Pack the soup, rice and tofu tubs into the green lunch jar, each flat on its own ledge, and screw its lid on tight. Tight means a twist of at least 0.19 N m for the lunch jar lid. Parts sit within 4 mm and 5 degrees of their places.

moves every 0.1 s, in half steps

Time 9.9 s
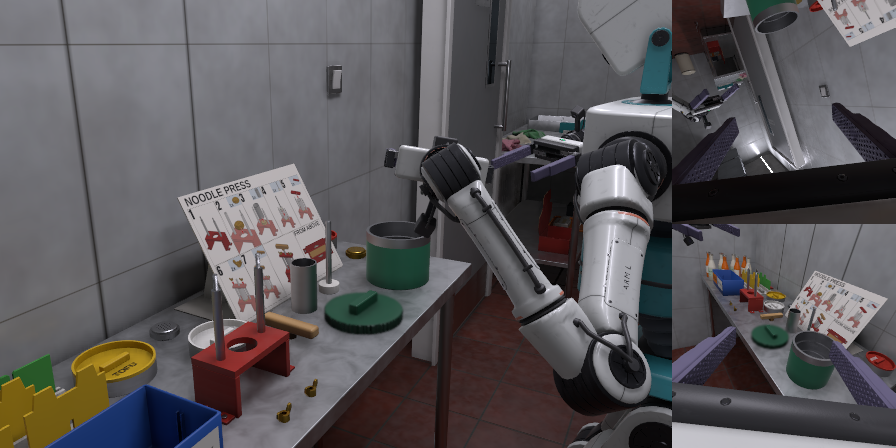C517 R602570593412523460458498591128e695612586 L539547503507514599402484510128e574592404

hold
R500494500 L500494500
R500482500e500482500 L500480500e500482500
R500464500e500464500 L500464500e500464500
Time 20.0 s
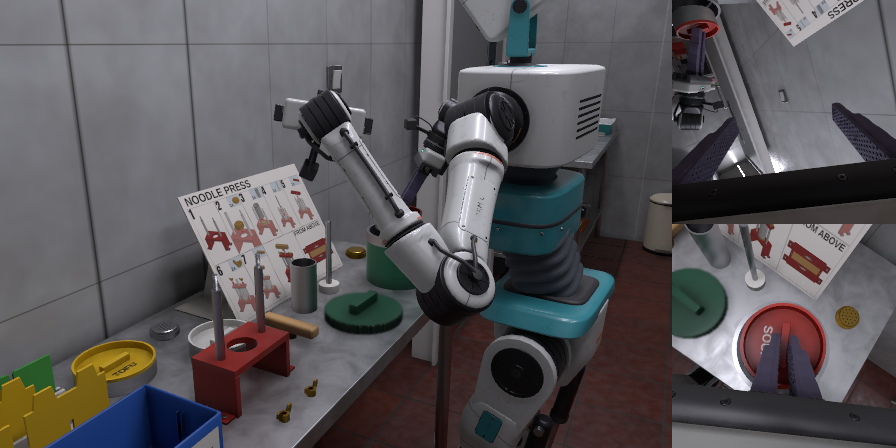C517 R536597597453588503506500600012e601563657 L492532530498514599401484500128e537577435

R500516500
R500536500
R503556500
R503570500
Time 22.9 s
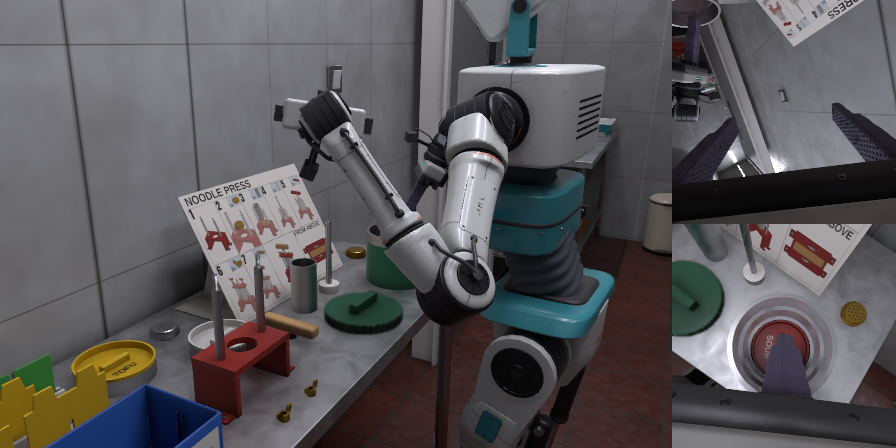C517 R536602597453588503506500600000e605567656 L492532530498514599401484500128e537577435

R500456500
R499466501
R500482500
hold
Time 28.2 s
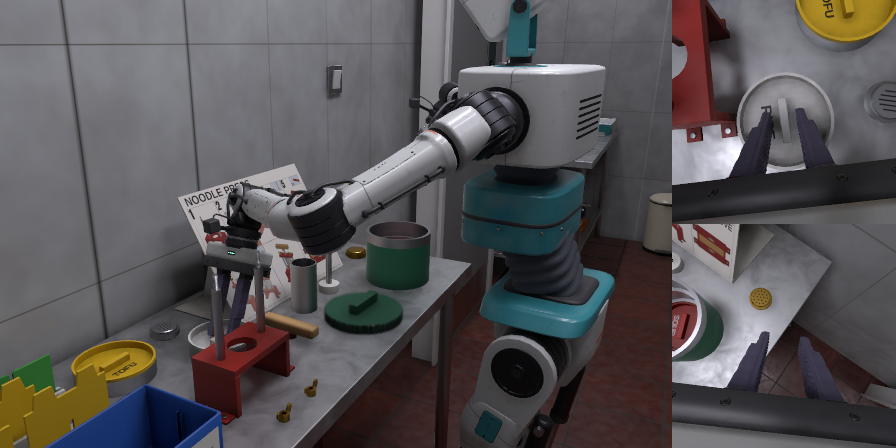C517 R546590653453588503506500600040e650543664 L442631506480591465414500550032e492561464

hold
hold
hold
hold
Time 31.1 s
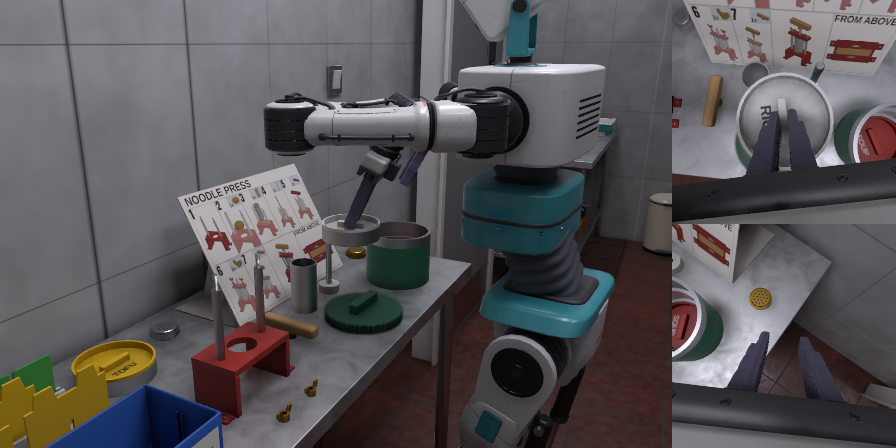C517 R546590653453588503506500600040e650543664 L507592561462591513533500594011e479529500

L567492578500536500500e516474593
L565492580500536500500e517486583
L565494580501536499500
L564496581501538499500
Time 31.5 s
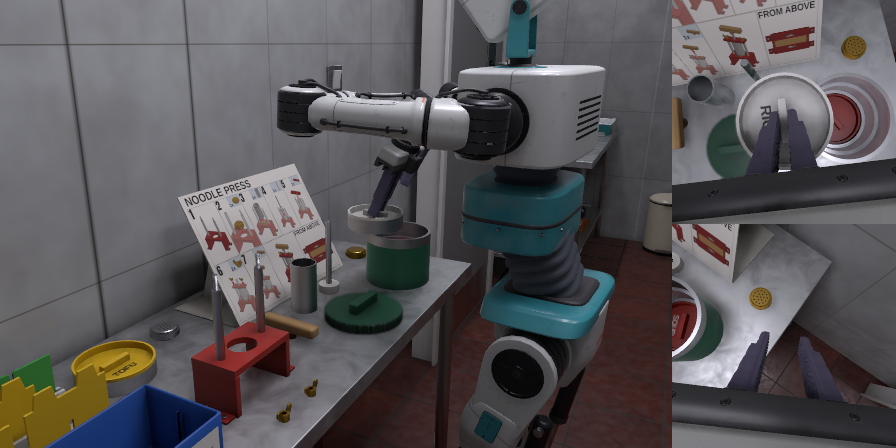C517 R546590653453588503506500600040e650544664 L522590579467591523558501582011e483525519

L564500581503538500500
L560512577503534500500
L550526567500532500500
L531532541500524500500e516512527
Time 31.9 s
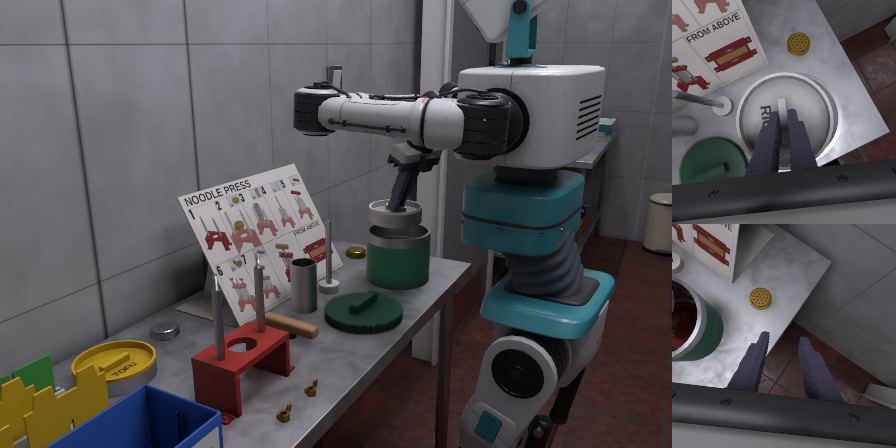C517 R546590653453588503506500600040e650544664 L535594595474592531578501563011e490528533

L511530515503512500500
L501516501
L500504500500502500500
R501500501
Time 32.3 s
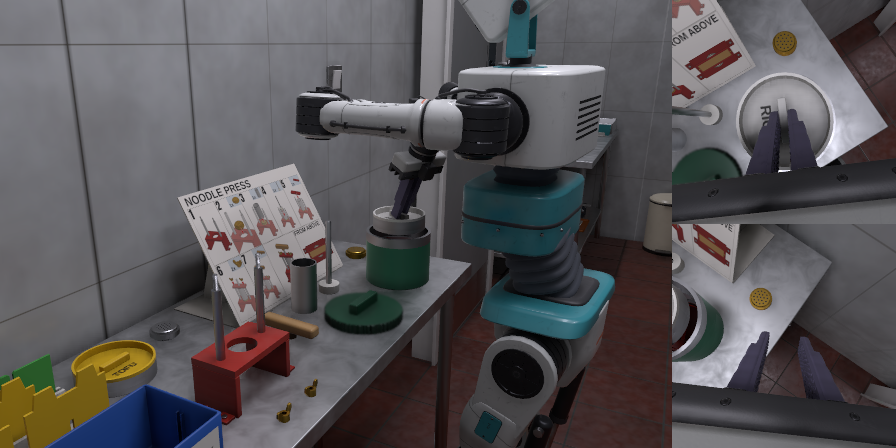C517 R546590653453588503506500600040e650544664 L536598597476591533581500558011e490529534

L499498499500500500500
hold
L500500500
L500514500
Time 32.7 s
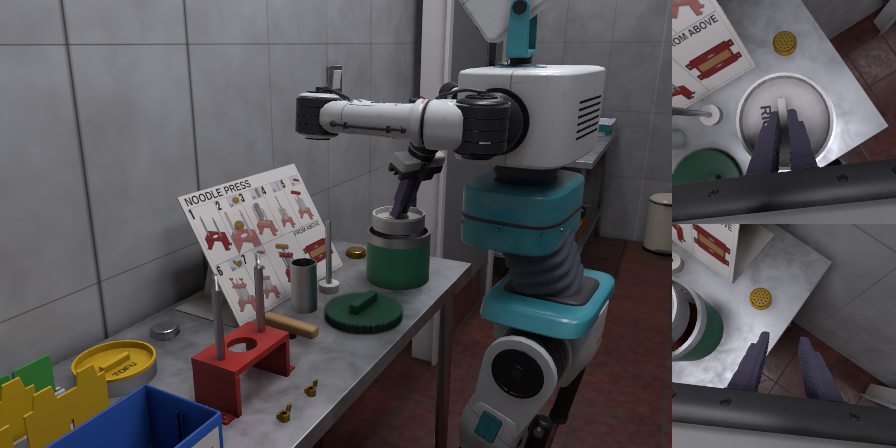C517 R546590653453588503506500600040e650544664 L536598597476591533581500558011e490529534

L500528497
L500536497
L499538499
L500532500
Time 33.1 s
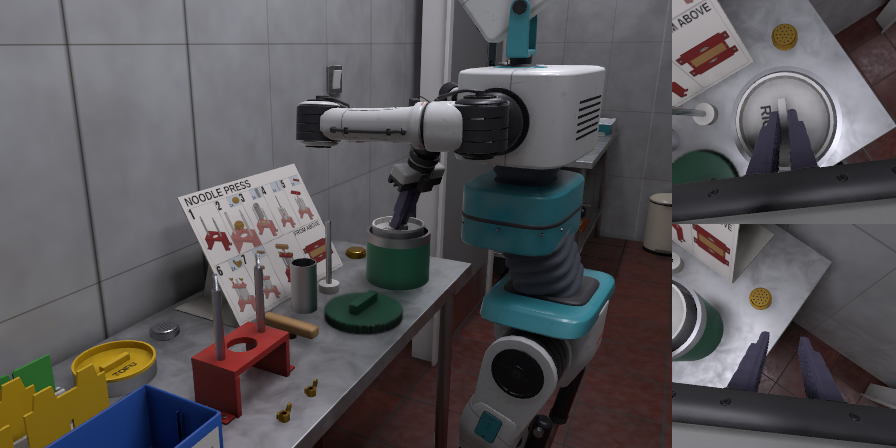C517 R546590653453588503506500600040e650544664 L536606597476591533581500558011e490534534

L500524500
L500524500
L501528499
L501534499
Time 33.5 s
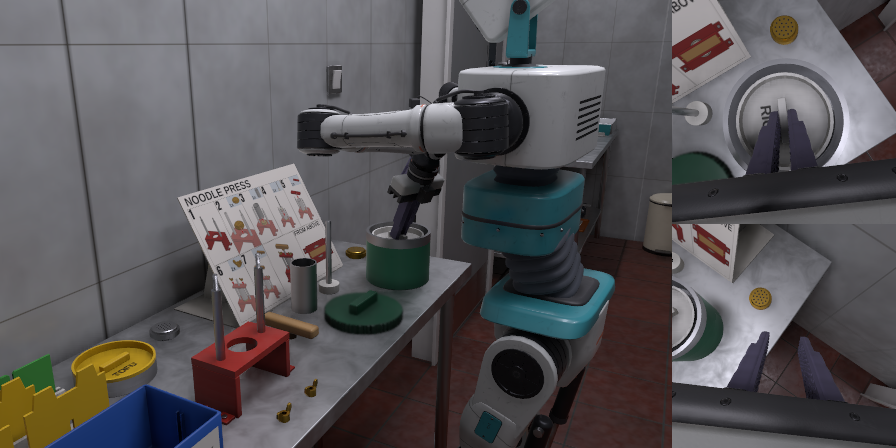C517 R546590653453588503506500600040e650544664 L536612597476591533581500558011e491538534

L500536500e504518501
L500528500e503508503
L501518499
L501508499
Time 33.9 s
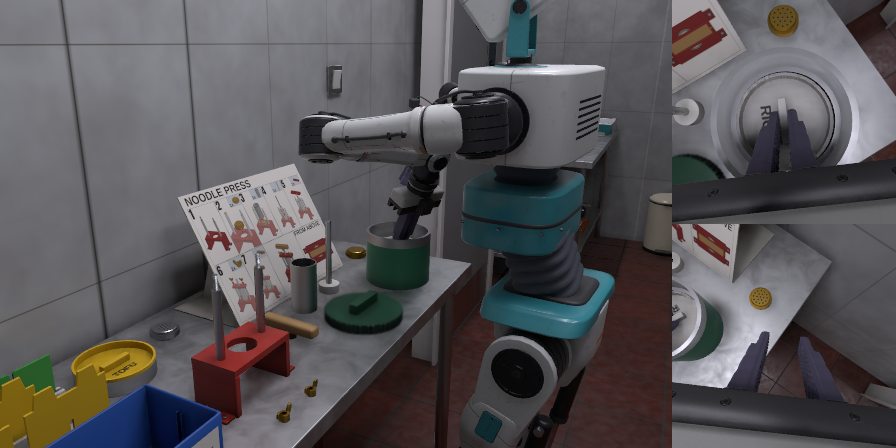C517 R546590653453588503506500600040e650544664 L536619597476591533581500558011e491541534

hold
hold
hold
L500500500500500500513
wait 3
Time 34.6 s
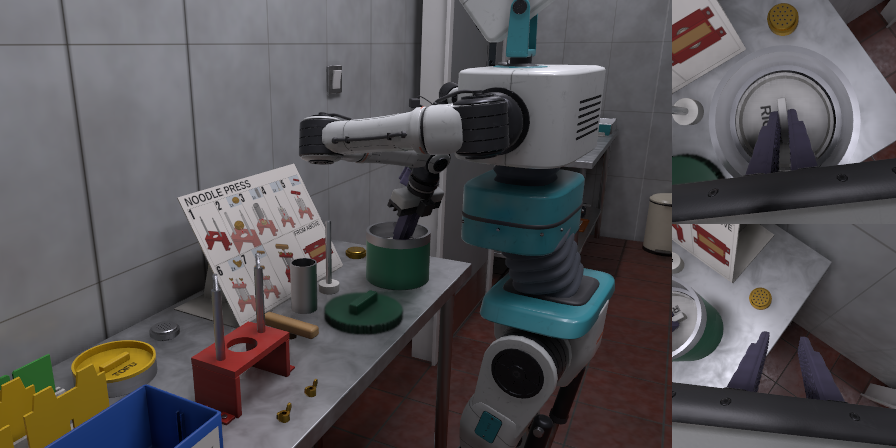C517 R546590653453588503506500600040e650544664 L536619597476591533581500558020e491541534

hold
hold
L500492500
L500474500500498500500
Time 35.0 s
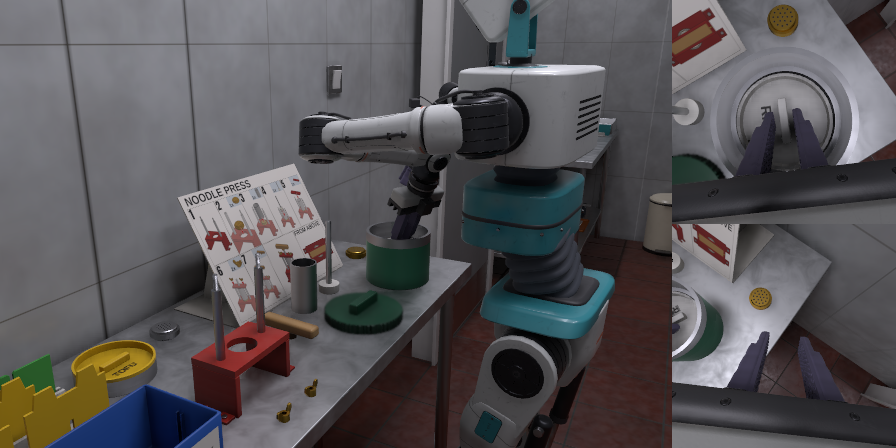C517 R546590653453588503506500600040e650544664 L536617597476591533581500559024e491541534

L494448495500490500500
L485422487500480500500
L469418469500472500500
L448434448501468501500e475458459
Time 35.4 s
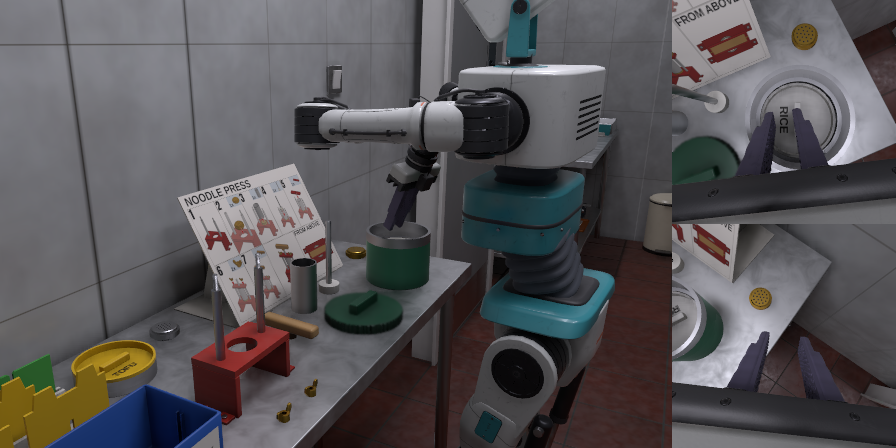C517 R546590653453588503506500600040e650544664 L531602592471591529570500571024e489534532

L432460432501468501508
L425484422500468500500
L420500418499468501500
L419508420499468501500
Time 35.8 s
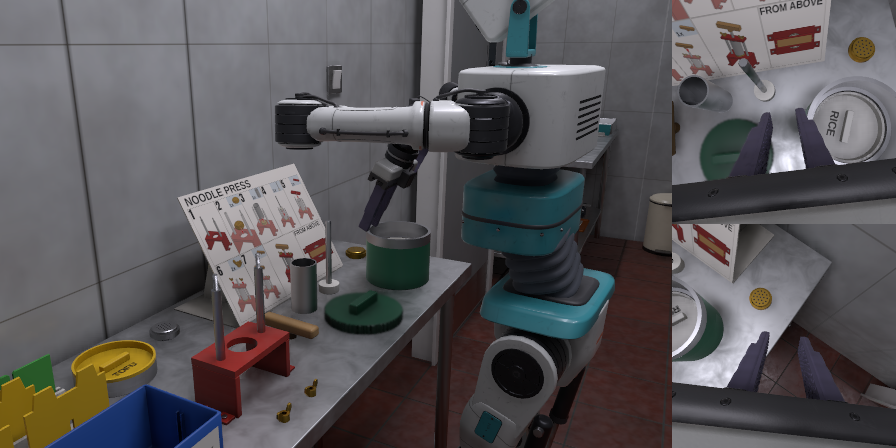C517 R546590653453588503506500600040e650544664 L514598575464591522551499586032e482531515

L419508422499468501500e482500406
L419508422499468501500e488492403
L419508422500468503500
L418508424500468503500
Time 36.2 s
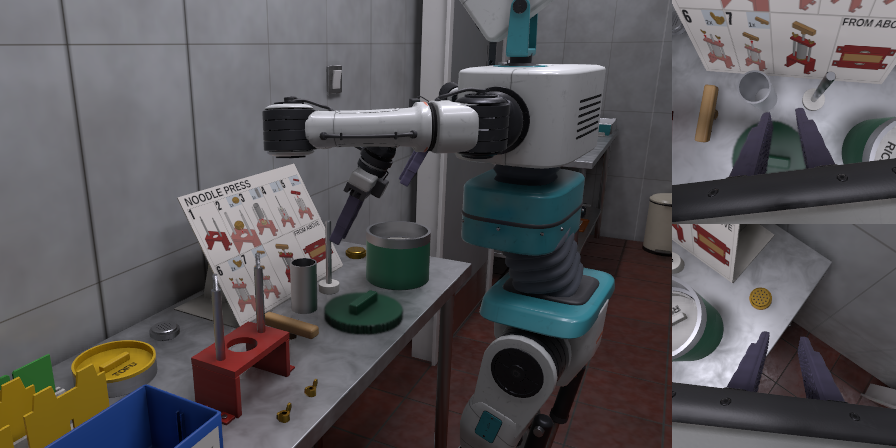C517 R546590653453588503506500600040e650543664 L496600558459590513529499596032e479531492

L418508424499468501500
L417508425499468501500
L417506428499468501500e518494417
L417506428499468501500e521492428
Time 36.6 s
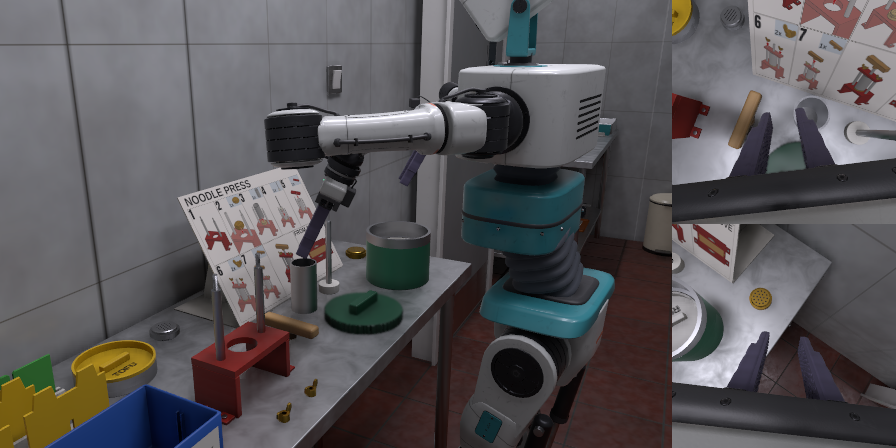C517 R546590653453588503506500600040e650543664 L478602541457590502505500600032e482531471

L415506430500468503500
L413508430500468503500
L413508430499468501500
L413506433499470501500
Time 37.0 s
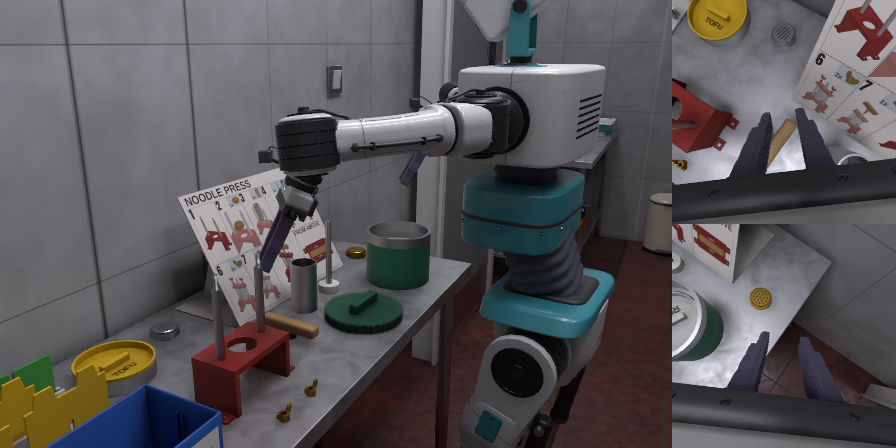C517 R546590653453588503506500600040e650543664 L458604526457590491480500598032e487531458

L414506434499470501500
L413508435500468503500e508496485
L412508437500468503500
L412506437499468501500
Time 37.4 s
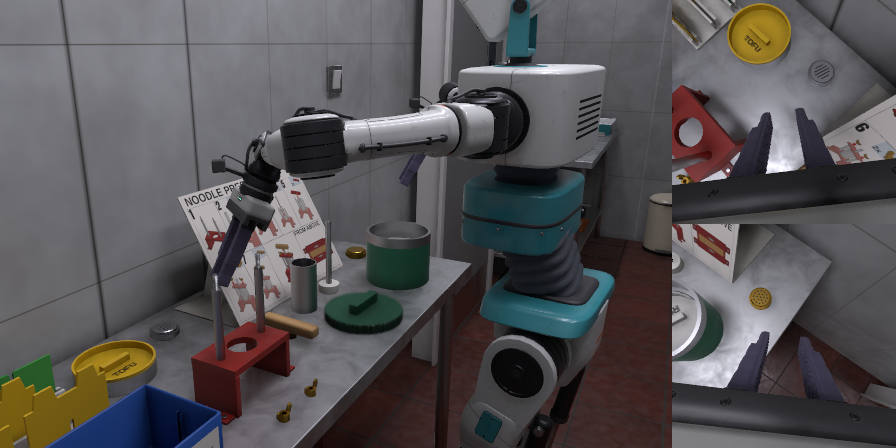C517 R546590653453588503506500600040e650543664 L439605511460590481457500590032e490531454

L412506437499468501500
L409506440499470504500
L410508441499470504500
L410508444499470501500e481500536
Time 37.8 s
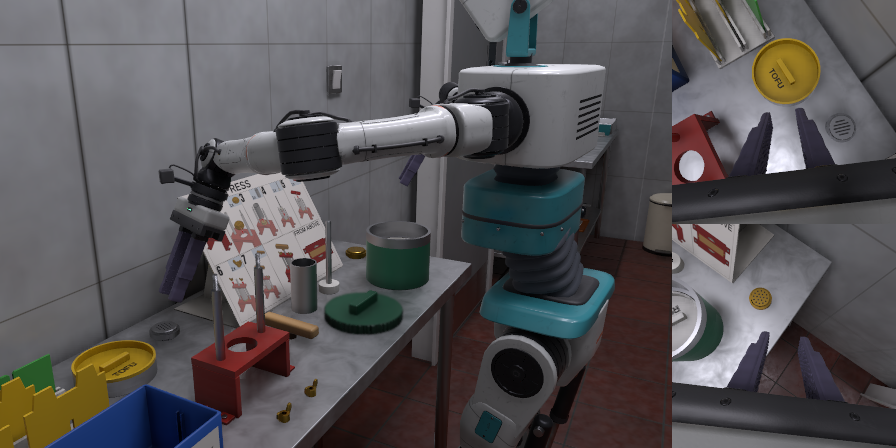C517 R546590653453588503506500600040e650543664 L419607497465589471437501577032e488532458

L409514446499470501500e477502549
L411524450500470503500
L425542457500470503500
L446562468497472503500
